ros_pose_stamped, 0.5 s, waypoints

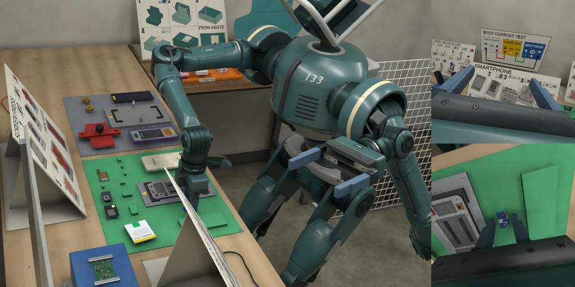R 427 -8 12, 0 0 -100, 23 97 0, 33. L 432 383 356, 99 -3 -11, -4 -99 -13, 110. Base. Camera 1058 868 862, -53 -67 -51, -82 57 10
right_pose: {position: {x: 0.4265, y: -0.0081, z: 0.0121}, orientation: {x: -0.118, y: -0.993, z: 0.001, w: 0.001}}
right_gripper: {position: 0.0329}
left_pose: {position: {x: 0.4322, y: 0.3834, z: 0.3560}, orientation: {x: -0.741, y: 0.060, z: -0.668, w: 0.036}}
left_gripper: {position: 0.1100}
base: {forward: 0.0000, left: 0.0000, turn_left: 0.000}

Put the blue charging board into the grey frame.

right_pose: {position: {x: 0.4266, y: -0.0081, z: 0.0116}, orientation: {x: -0.118, y: -0.993, z: 0.001, w: 0.001}}
right_gripper: {position: 0.0152}
left_pose: {position: {x: 0.4324, y: 0.3835, z: 0.3558}, orientation: {x: -0.741, y: 0.060, z: -0.668, w: 0.035}}
base: {forward: -0.0002, left: -0.0002, turn_left: 0.000}
